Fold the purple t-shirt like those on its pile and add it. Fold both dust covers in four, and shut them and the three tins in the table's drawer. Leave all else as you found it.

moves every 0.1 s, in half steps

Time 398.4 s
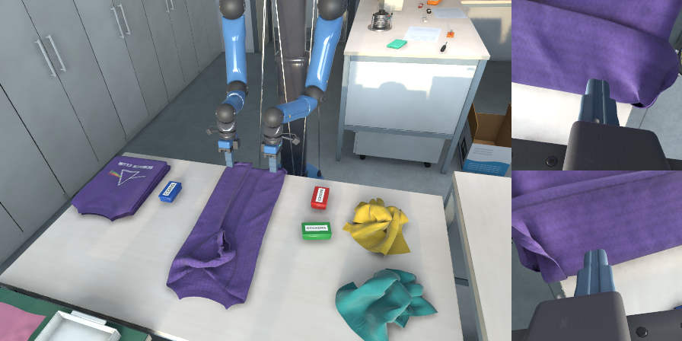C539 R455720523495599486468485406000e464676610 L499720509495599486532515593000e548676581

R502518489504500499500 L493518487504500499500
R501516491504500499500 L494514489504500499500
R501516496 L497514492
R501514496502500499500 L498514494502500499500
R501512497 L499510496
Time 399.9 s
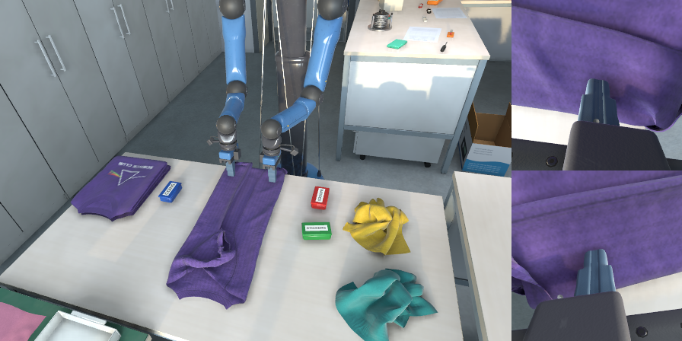C539 R455729520496599490468489406000e464674606 L498729506497599490533511594000e546674577

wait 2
L500500500
R500502500 L500502500
R500504500 L500504500
R500504500 L500504500
R500504500 L500504500
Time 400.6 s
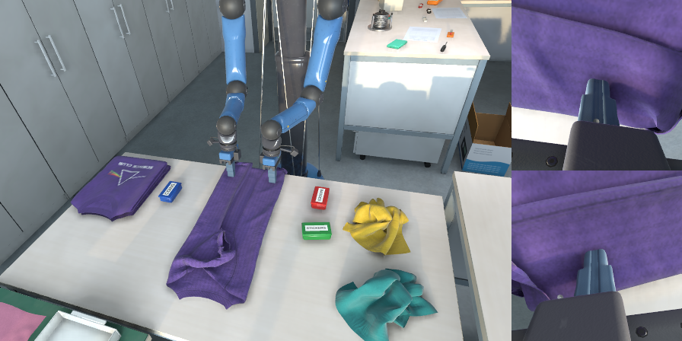C539 R455730520496599490468489406000e464674606 L498730506497599490533511594000e546674577

R500506500 L500504500
R500506500 L500504500
R500504500 L500504500
R499504496 L499504496
R497506491 L497504491
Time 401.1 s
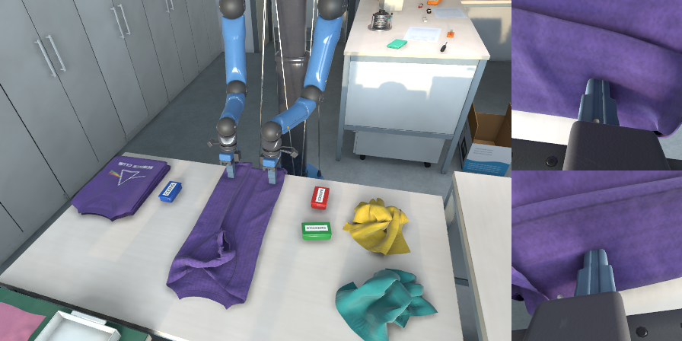C539 R455731520496599490468489406000e464674605 L497731506497599490533511594000e546674577

R496506482 L495504485
R495506479 L493502479
R491506475 L493502475
R491504474 L492504471
R490504472 L489502470
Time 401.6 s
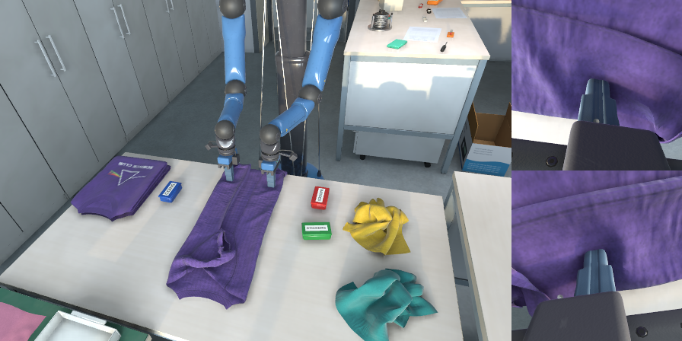C539 R453731515496599490468489406000e463671600 L496731501497599490533511594000e543671572

R489504470 L490502472
R489504470 L492502471
R489502470 L491502469
R489502470 L491502469
R489504470 L491502469
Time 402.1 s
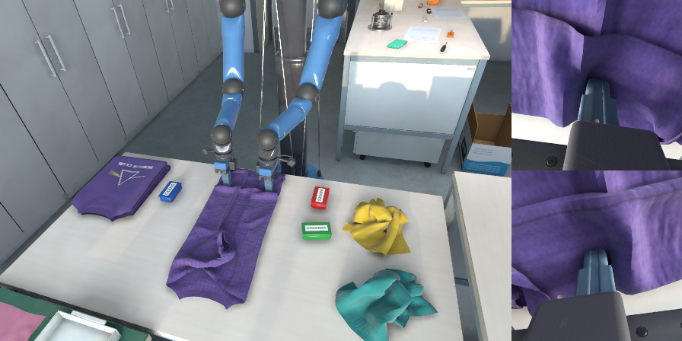C539 R451731507496599490468489406000e461666591 L493731492497599490533511594000e539666564

R490502472 L490502472
R491502474 L491500475
R493502479 L493502479
R496504482 L493502481
R497504486 L495500487
